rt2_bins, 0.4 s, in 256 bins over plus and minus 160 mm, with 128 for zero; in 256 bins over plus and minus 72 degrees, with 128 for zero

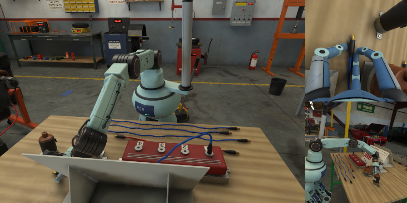R 644 45 18, 6 -65 -76, -97 -21 11, 19, tips 0 -33 146, 9 5 146, -8 5 146. Base. Camera 900 594 555, -76 -48 -44, -53 85 -1

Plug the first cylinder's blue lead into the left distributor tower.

0 128 128 128 128 128 128 235 128 133 128 125 126 127 131 127 128 128 128 128
